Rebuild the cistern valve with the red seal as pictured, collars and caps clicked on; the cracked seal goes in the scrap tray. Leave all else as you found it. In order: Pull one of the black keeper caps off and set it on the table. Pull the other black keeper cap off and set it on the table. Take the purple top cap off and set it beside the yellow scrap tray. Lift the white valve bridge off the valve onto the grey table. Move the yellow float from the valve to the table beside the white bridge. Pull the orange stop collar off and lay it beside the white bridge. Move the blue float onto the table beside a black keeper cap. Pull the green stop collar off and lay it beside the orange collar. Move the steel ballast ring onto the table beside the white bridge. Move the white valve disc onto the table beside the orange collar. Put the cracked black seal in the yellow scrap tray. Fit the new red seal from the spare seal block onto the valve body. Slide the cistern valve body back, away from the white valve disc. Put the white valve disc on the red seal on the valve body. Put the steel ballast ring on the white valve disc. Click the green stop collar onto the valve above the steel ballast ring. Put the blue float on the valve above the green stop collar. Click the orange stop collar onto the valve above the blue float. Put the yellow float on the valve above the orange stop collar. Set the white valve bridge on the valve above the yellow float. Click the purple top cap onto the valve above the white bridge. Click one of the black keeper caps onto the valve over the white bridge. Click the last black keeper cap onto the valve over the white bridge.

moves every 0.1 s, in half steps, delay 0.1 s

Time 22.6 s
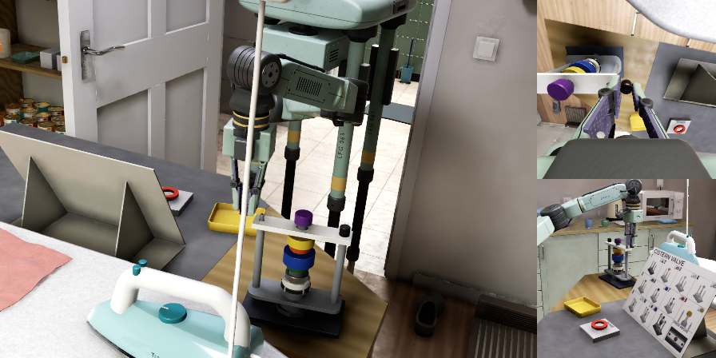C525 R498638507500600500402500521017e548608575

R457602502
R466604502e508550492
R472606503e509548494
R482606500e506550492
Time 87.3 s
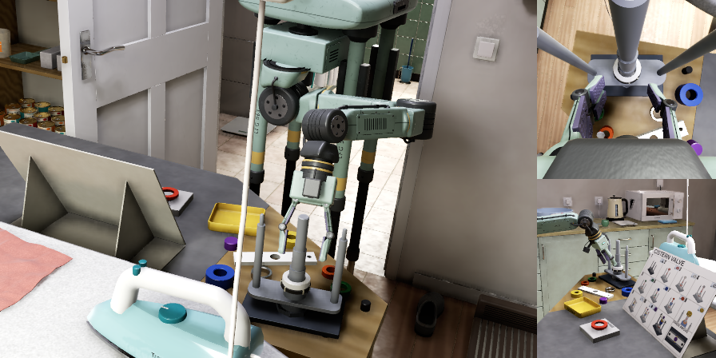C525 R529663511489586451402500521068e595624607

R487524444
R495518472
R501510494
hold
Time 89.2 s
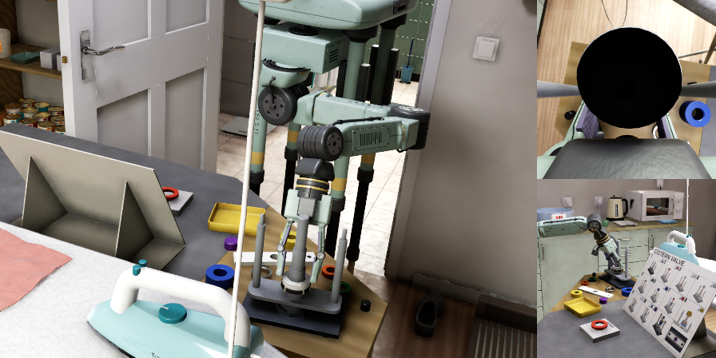C525 R528667503489586450402500521052e592627602

hold
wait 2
R500472500
R500442500e493466497
R500412500e492450500
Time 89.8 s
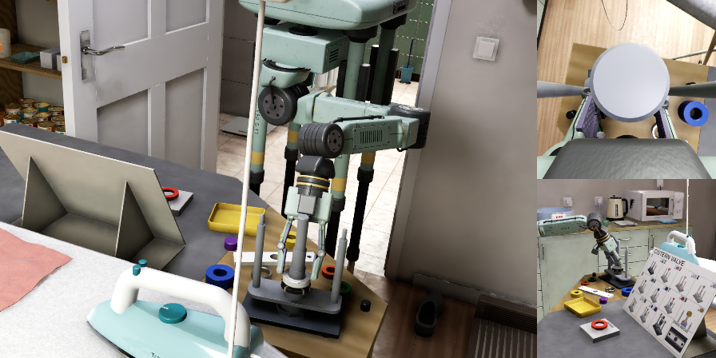C525 R528661503489586450402500521052e592624602

R500400500e487448497
R500392500e485448497
R498394500e480448494
R500394500e478446495
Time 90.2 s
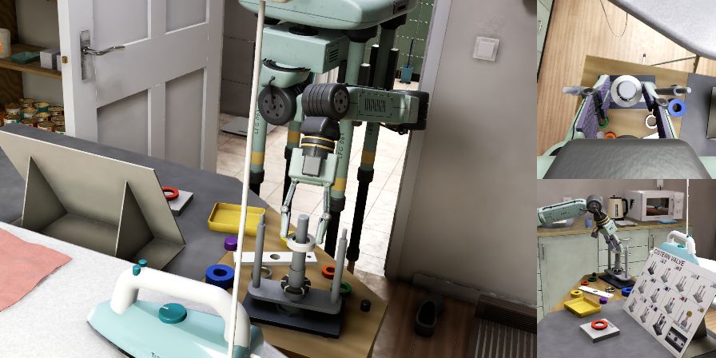C525 R528640503489586450402500521052e588613601

R500394500e476446495
R502412508
R504430518
R507470531
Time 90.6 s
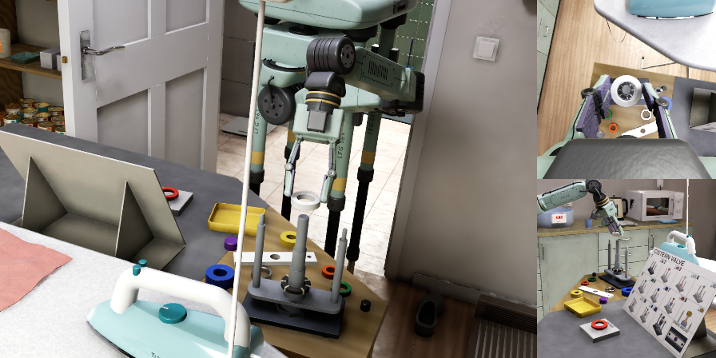C525 R528622505489586450402500521052e585604602

R509504545
R511548555e544522545
R512576559
R511598557
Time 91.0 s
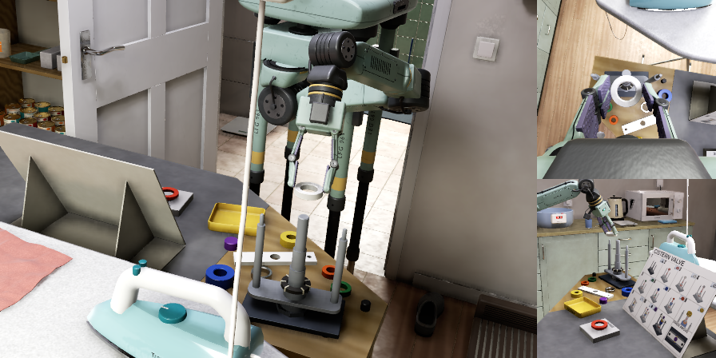C525 R530628516490586450402500521052e593608609

R510604551e543554543
R508608543e536554539
R506606535e528550532
R505608528
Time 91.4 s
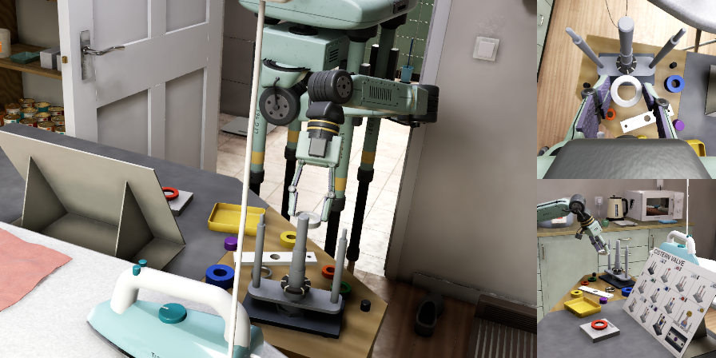C525 R532650525489586450402500521051e600619618

R504612524
R503614520e515558519
R503608514e510550516
R502594508
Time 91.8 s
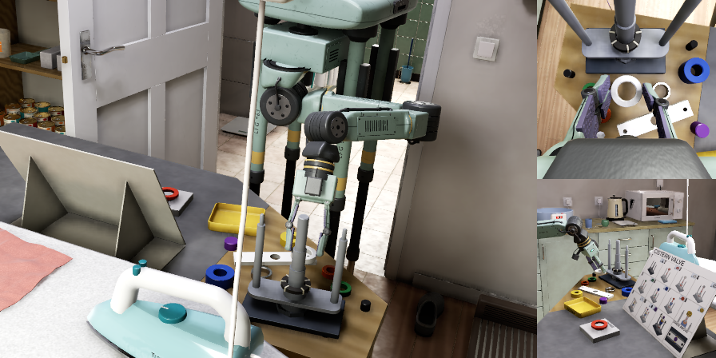C525 R532673529489586450402500521051e604631622

R501578504
R500546502
R500522502
R500506500
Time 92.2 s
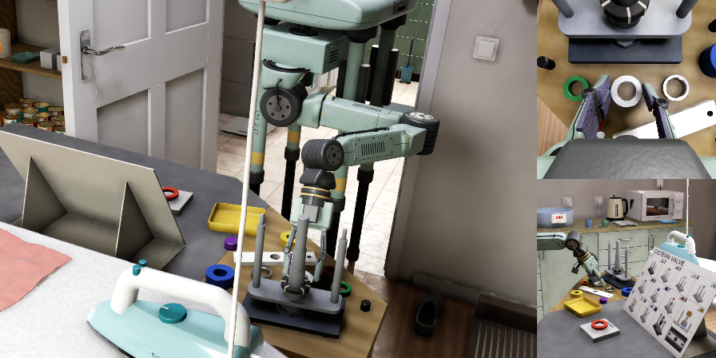C525 R533684529489586450402500521051e604638622

hold
hold
R500504500500500500512
hold
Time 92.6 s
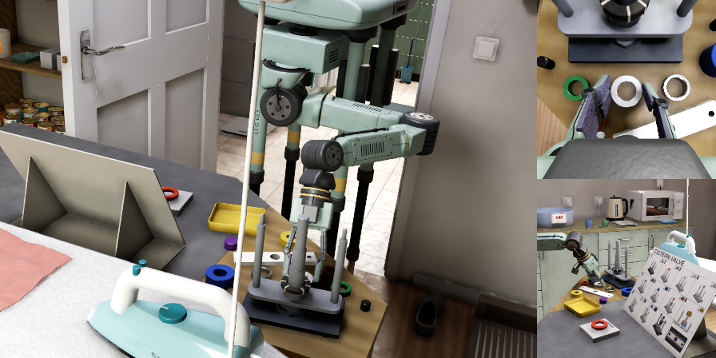C525 R532684529490586450402501521053e604638622

hold
hold
hold
hold
R501488494
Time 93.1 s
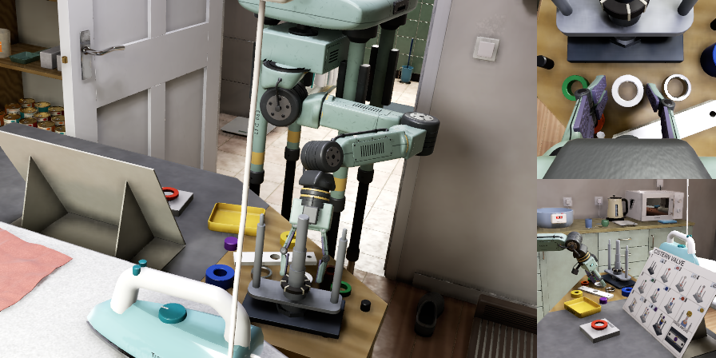C525 R532684529490586450402500521064e604638622

R499466488
R496442474
R493424461498500500500e484458467
R491422453498500500506e481452463
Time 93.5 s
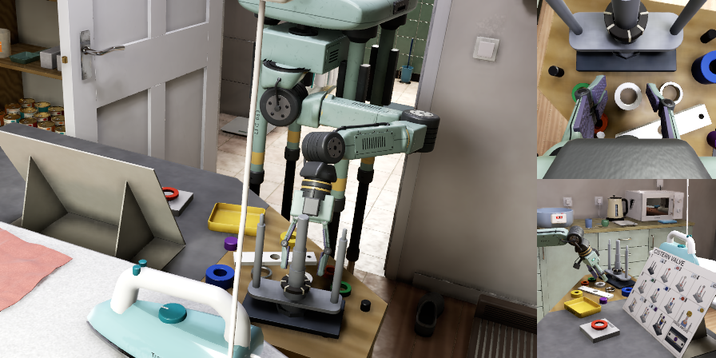C525 R532674524489586450402500521064e602633618

R492434457498498500500e482462467
R495456468e486478477
R498476482498500500500e493490489
Re497496497
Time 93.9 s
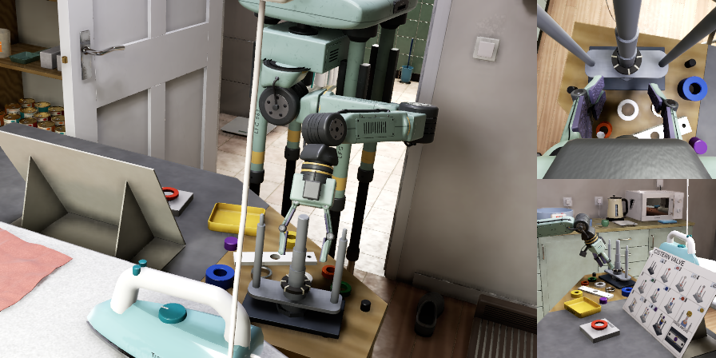C525 R531664518490585449402500520070e599627613

R500498498
hold
hold
R496504482
R493508463
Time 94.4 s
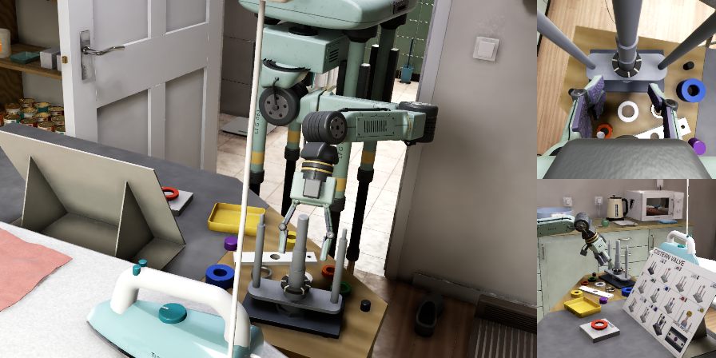C525 R531664517489585448402500520070e599627612

R490516449
R487522447e477508462
R489526453e478506466
R491528463500500500500
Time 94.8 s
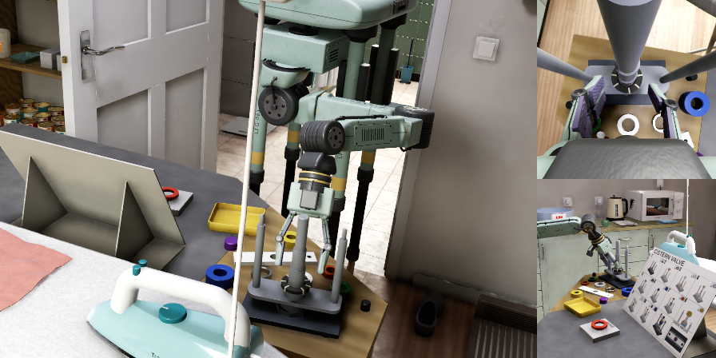C525 R528667507489585449402500520070e594628604

R495522479
R498516492
hold
hold
